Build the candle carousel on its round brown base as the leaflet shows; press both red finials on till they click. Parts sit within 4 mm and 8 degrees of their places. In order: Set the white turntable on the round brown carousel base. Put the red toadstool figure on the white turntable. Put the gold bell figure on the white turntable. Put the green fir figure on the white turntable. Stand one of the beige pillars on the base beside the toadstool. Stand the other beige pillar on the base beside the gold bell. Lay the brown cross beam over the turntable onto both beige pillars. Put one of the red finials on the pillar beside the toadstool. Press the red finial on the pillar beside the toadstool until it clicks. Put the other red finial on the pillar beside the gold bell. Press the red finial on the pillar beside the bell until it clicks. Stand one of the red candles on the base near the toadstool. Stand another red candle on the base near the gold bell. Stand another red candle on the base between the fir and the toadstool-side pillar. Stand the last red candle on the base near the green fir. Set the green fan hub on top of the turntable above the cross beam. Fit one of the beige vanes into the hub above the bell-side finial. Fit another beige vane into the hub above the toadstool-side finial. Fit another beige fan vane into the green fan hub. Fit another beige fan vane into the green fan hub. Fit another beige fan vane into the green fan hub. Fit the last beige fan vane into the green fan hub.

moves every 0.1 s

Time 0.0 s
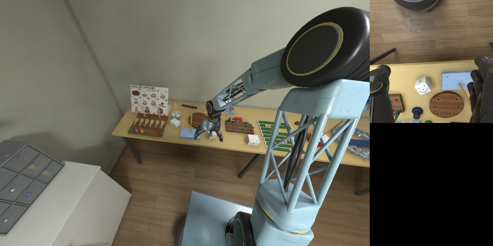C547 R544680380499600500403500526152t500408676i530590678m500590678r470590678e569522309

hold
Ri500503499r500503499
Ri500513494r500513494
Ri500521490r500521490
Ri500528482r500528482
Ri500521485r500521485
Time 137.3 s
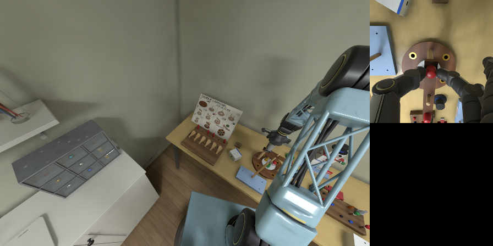C547 R652697368502600501566498575017t500479676i530603673m500519678r470600674e604536316

hold
Ri500496502r500497501
hold
Rt500507498m500491497
Rt500502499i500501500m500497499r500501500
Rt500499500m500501500
Ri500501499
Rt500499500
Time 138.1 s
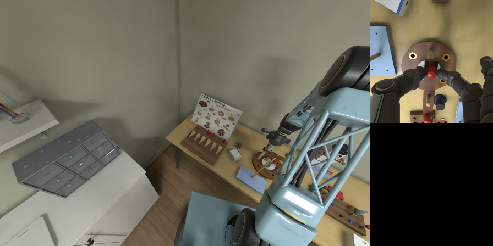C547 R652697368502600501566498575020t500477676i530599675m500521678r470596676e604536316

Rt500499500m500501500
Rt500497500m500503500
Rt500494500i500509495m500505500r500509495
Rt500496500i500515491r500517490
Ri500516490r500517490
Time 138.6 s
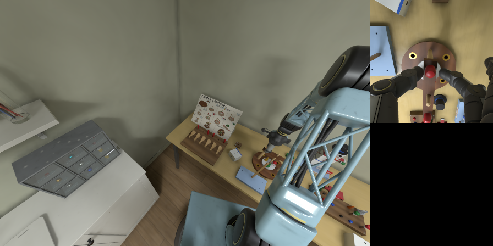C547 R652697368502600501566498575028t500473676i530605671m500525678r470603672e604536316

Ri500515489r500516489
Ri500512491r500513491
R500498500i500509493r500511492
R500492499
R499485500i500503497
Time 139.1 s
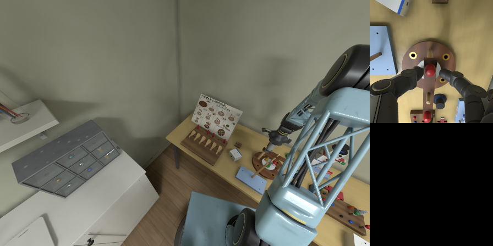C547 R652695368502600501566498575030t500473676i530623658m500526678r470623658e603535315

R496482502
R490485505500501500500r500501499
R477493513500504500500
R464502522500508500500i500501500
R452510529500514500500
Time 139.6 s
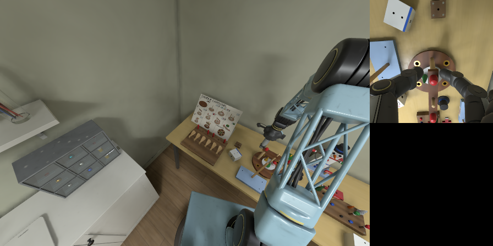C547 R641691375502600501572498569030t500473676i530625656m500526678r470624657e596532315

R446516533501519500500
R444519533501522499500
R443520533501523499500
R444521534501522499500
R445522533501522499500
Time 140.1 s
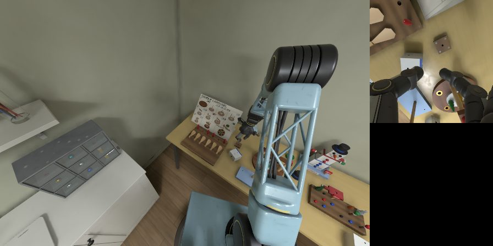C547 R612701392504600501593496535030t500473676i530625657m500526678r470624657e575539330

R446523532501521499500
R449524530501519499500
R460524523501512500500
R473524516501506500500
R488524508
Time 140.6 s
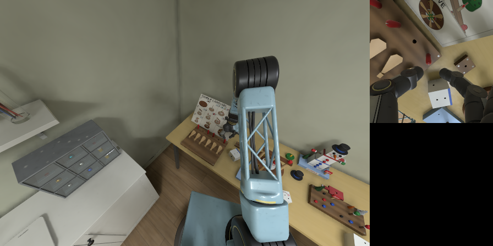C547 R591714405505600501599495511030t500472676i530625657m500526678r470624657e556551343

R497523503
R501519500
R502514499
R500507500
hold
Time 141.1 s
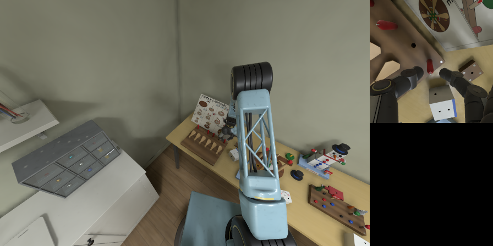C547 R591722405505600501599495512030t500472676i530625657m500526678r470624657e558556347

R500500500
hold
R501501500t500502500m500497500
R500506501499500501500t500506500m500494500
R500510502
R500508502t500506500m500494500
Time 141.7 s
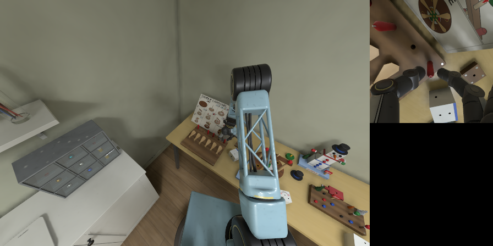C547 R591724405504600500599496512022t500476676i530625657m500521678r470624657e558559349

R500502500499500500500t500506500m500494500
R500499499t500506500m500494500
Rt500506500m500494500
Rt500506500m500494500
Rt500503498m500494497r500499500
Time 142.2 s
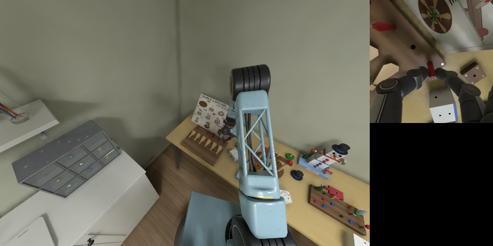C547 R591725406504600499599496512010t500483677i530625657m500516680r470624657e558559349

Rt500507496i500496503m500486493r500495504
Rt500512494i500492507m500479489r500493506
Rt500513494i500492507r500492506
R500499500i500492506m500480491r500492506
R500495500i500492506r500492506
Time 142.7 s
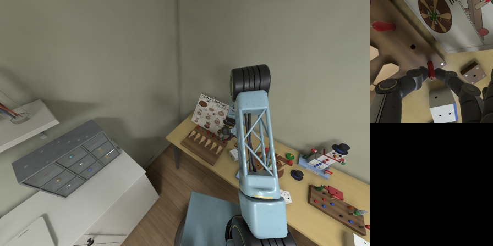C547 R591724405504600499599496512008t500483675i530615665m500514678r470614665e558559349

R500490500i500492506r500492505
R500485500i500492505r500492505
R500484500r500492505
R500490500i500497502r500492505
Ri500495503r500492505
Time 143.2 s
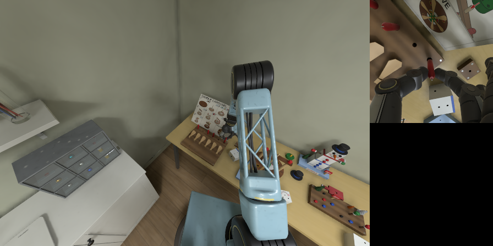C547 R591718406504600499599496512008t500483675i530607671m500514678r470603672e557555347

R500500500i500494503r500492504
Ri500497502
R500499500i500498501r500496502
R501494500i500497501r500497501
R504489499i500499500
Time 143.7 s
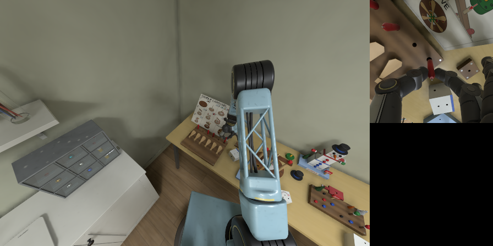C547 R591717406504600499599496512008t500483675i530600674m500514678r470595676e557555346

R515487495500501500500i500498500
R529488491500503500500i500497501
R545490487500507500500
R557492484500511500500i500496502
R562496482500514499500
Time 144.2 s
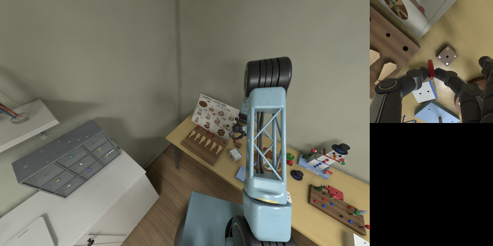C547 R612712400505600499600495500008t500483675i530596676m500514678r470594676e566551343

R562499482500516499500
R562500481499517499500
R562500480499518499500
R561500478500518499500
R560500476500517499500
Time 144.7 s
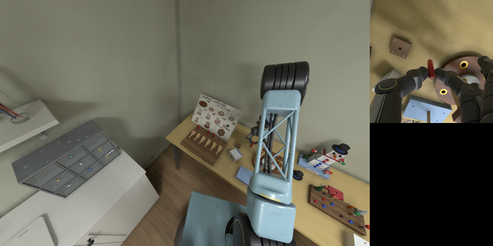C547 R644712389505600497595494469008t500483675i530595676m500514678r470594676e582554343

R559500473499517499500
R557500470499517499500
R554500465500517499500
R551501461500517499500
R548502459499515499500
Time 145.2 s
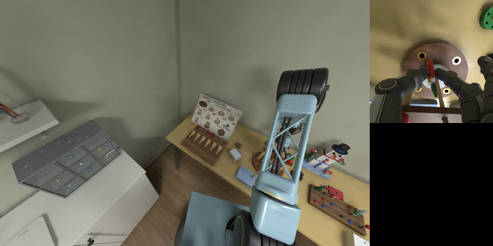C547 R671712374505600495582493443008t500483675i530595676m500514678r470594676e598558341

R543504460499512499500
R534508466500507499500
R525512475500503499500
R513514487
R504512496
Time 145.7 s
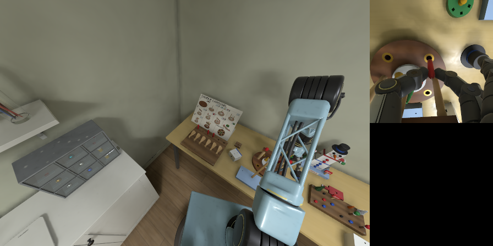C547 R687717358505600493575492434008t500483675i530595676m500514678r470594676e610562338

R500507499500500500500
hold
hold
hold
R500501501
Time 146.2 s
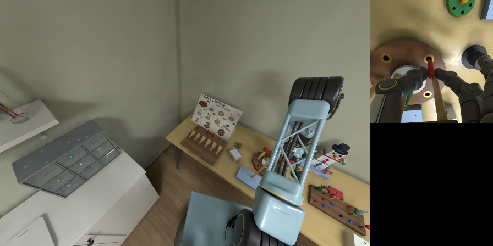C547 R687719358505600493575492434008t500483675i530595676m500514678r470594676e612563338

R500502502501500500500
R500502502
R500501501501500501500
R500503501
R500506501
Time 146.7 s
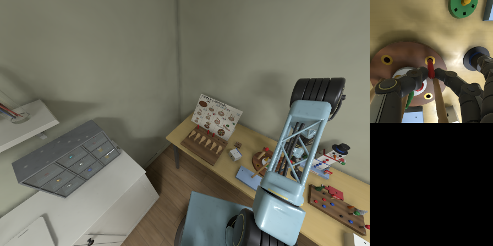C547 R687720359504600495575494434008t500483675i530595676m500514678r470594676e613564338

R500509500
R500510500
R500509500
R500509501
R499507500
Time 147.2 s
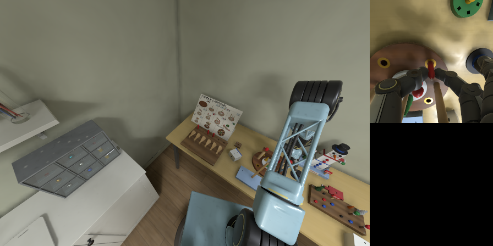C547 R687724359504600495575494434007t500483675i530595676m500514678r470594676e614567339

hold
R500502500
hold
Rt500509496m500485494
Rt500503499m500495498
Rt500499500m500500501
Rm500501500
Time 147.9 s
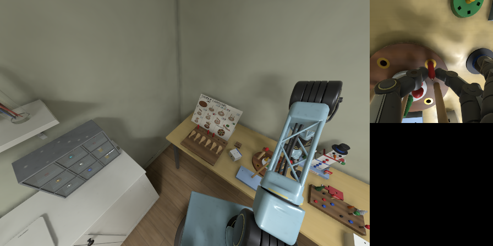C547 R687724359504600495575494434010t500483675i530595676m500516678r470594676e615567339

Rt500499500
Rt500499500m500500499
Rt500497500m500502499
Rt500492500i500510495m500507500r500510495
Rt500491500i500517491m500510500r500517491
R500499500t500494500i500520488m500507500r500517491
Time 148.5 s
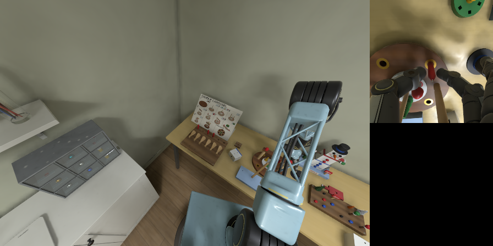C547 R687725359504600495575494434022t500476675i530603673m500522678r470602673e615567339

Ri500516489m500503500r500516490
Ri500513490r500514489
R499499500i500510492r500512491
R499492500
R499483501i500504497r500504497
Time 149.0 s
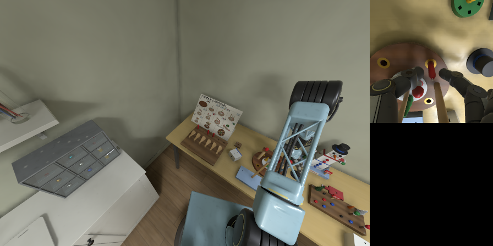C547 R687724359504600495575494434028t500474675i530623659m500525678r470623658e614566339

R498469502r500501499
R495457504500499500500
R486448507500494500500
R475445511500489500500
R463451517500481499500
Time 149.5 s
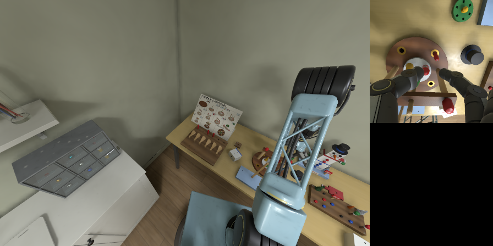C547 R681701362505600496580494440028t500474675i530625657m500525678r470624657e603551332

R453461520500475499500
R447472521500469500500
R446480522501465500500
R445486522501463501500
R444491522502463501500
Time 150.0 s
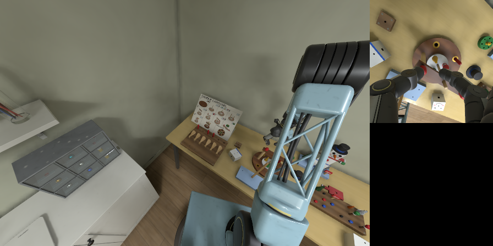C547 R657687372507600501599493486028t500474675i530625657m500525678r470624657e587534322

R445494522502463501500
R445496523502463501500
R446498525501462501500
R446499526501463502500
R447501527501463502500
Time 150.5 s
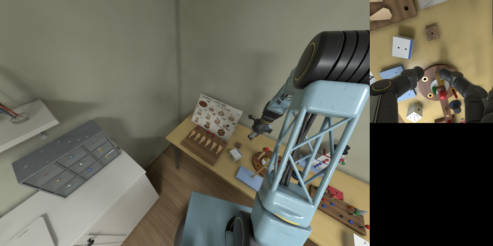C547 R625685386503600507581493558028t500474675i530625657m500525678r470624657e582529316

R449502528501463502500
R450503531501463502500
R450504532501463503500
R451506533501463503500
R453507535501463503500
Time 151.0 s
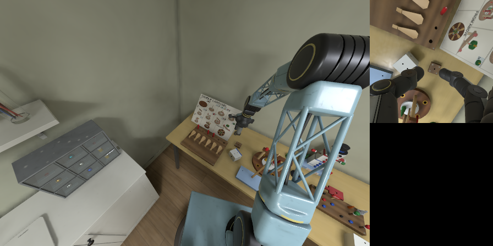C547 R598687402495600508526494596028t500474675i530625657m500525678r470624657e583532321

R454509537500464503500
R455510538500464502500
R456511539500463502500
R457511540500463503500
R458513541500463503500
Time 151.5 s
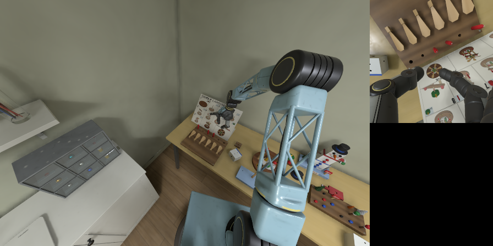C547 R574692422488599500459494591028t500474675i530625657m500525678r470624657e585546335

R458514541500464502500
R456517541500466501500
R454520542500468501500
R454525541500474501500
R456528537500481501500
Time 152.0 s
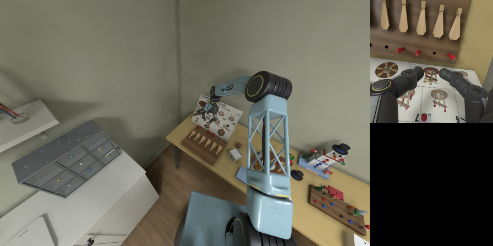C547 R550702443487599491414494551028t500474675i530625657m500525678r470624657e579570354

R463532526500488500500
R473534515501494500500
R483530505
R492525499
R496519497
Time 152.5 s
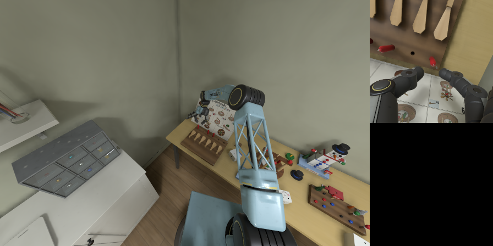C547 R537717450488599489409494540028t500474675i530625657m500525678r470624657e571587363

R498514497
R499507498
R500502499500500500500
hold
hold
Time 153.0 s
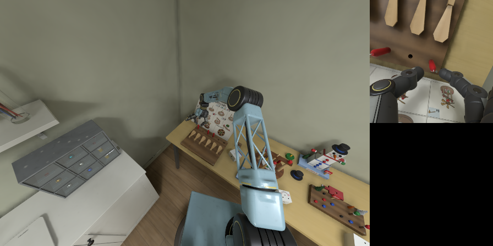C547 R536721450488599489409494541028t500474675i530625657m500525678r470624657e570589364

R497504497501499499500
R494508494502499498500
R494508495
R497506499
R500503500
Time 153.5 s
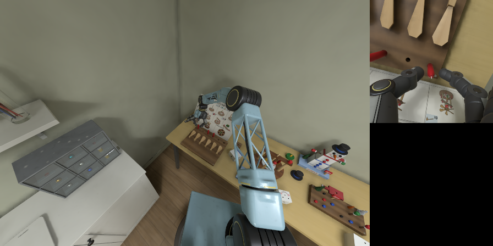C547 R534725448490599491408495540028t500474675i530625657m500525678r470624657e568589364

hold
hold
hold
Rm500499500
Rt500504500m500496500
R500500500
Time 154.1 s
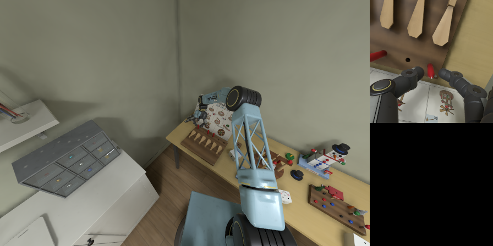C547 R534725448490599491408494540025t500475675i530625657m500523678r470624657e569589364

Rm500496500
Rt500504500m500496500
Rm500496500
Rt500504500m500496500
Rm500496500
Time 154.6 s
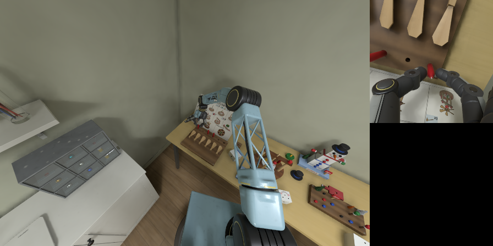C547 R534725448490599491408494540014t500480675i530625657m500517678r470624657e569589364

Rt500504500m500496500
Rm500496500
Rt500499500m500499500
Rt500503499i500498501m500492497r500498502
Rt500508496i500495505m500485493r500493506
Rt500513495i500493506m500481491
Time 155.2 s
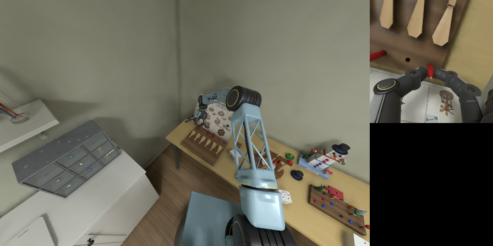C547 R534725448490599491408494540010t500481676i530623658m500514678r470624658e569589364

R500499500i500492506m500483492r500492506
R500495500i500492506m500483493r500492506
R500490500i500492506r500492506
R500485499i500492505r500492505
R500484499i500492505m500482492r500492505
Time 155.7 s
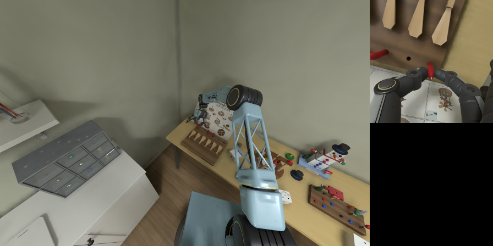C547 R534721448490599491408494540008t500483675i530611668m500514677r470611668e569586363

R500489500i500492505r500492505
Ri500492505r500492505
Ri500492505r500492504
hold
R501499499
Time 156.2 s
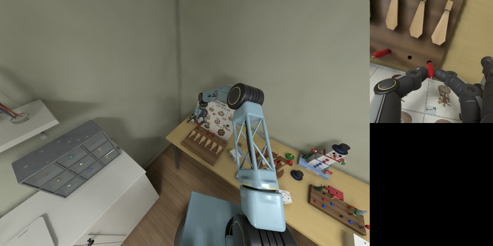C547 R534718448490599491408494540008t500483675i530600675m500514677r470599675e569585362

R503494500i500499500r500496502
R507487500
R518480494
R531476487i500498501
R545476479500501500500
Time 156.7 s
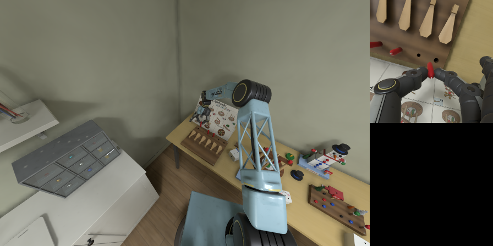C547 R542711446490599491408494540008t500483675i530598675m500514677r470595677e574578359

R553479473499503500500
R556482470499504501500
R556484470499504501500
R557487469499504500500
R557489468499505500500
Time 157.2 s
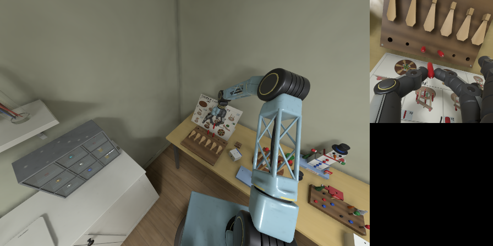C547 R570702431489599492411494545008t500483675i530596676m500514677r470595677e591562346

R557491468499505500500
R557493468499505500500
R557496469500505500500
R557498468499505500500
R558499468499504500500
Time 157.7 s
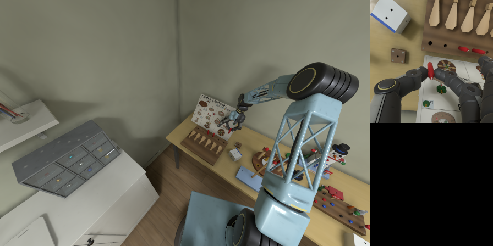C547 R601699414488599493416494554008t500483675i530596676m500514677r470595677e606553333

R557501468499504500500
R557503468500505500500
R557505468500505500500
R557507468499505500500
R557509469499505500500
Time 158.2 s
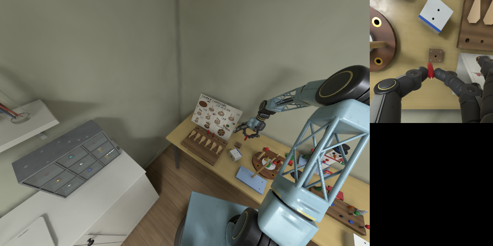C547 R628700399487599494420493560008t500483675i530596676m500514677r470595677e621551322

R557511469500505500500
R556513468500504499500
R555516469500503499500
R551520471500503500500
R541524477
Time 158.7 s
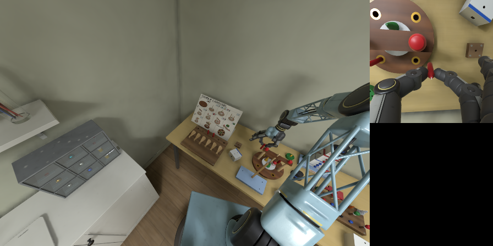C547 R660709381486599495425493566008t500483675i530596676m500514677r470595677e636556312

R528525484
R513521493
R504516498
R500508500
hold
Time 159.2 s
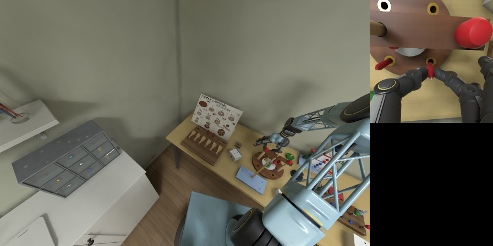C547 R668718377486599495426493566008t500483675i530596676m500514677r470595677e642563312

hold
hold
R497500499500500499500
R494500499
R495500499500500499500
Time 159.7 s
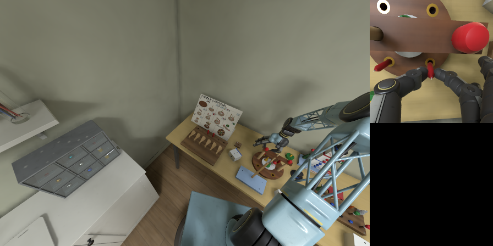C547 R666718377487599495425494566008t500483675i530596676m500514677r470595677e641562313

hold
hold
hold
R500501500
R500504500
R500506500
